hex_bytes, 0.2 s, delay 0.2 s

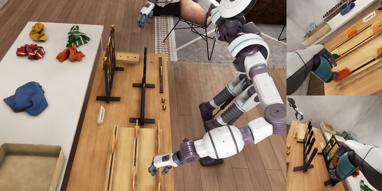R 51 1017 1893, -11 99 -13, -65 -17 -74, 41, tips 21 27 153, 30 88 155, 6 88 154. L 144 1317 833, -4 100 0, 100 4 -3, 22, tips 21 -37 153, 30 -79 155, 6 -79 155. Base. Camera 1453, 3 67 74, 100 -4 0

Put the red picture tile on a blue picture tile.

800800800800800800A8280080080080080080080080080080F8108B1800800800D8A7FB82D8118007E3810800800800800800800
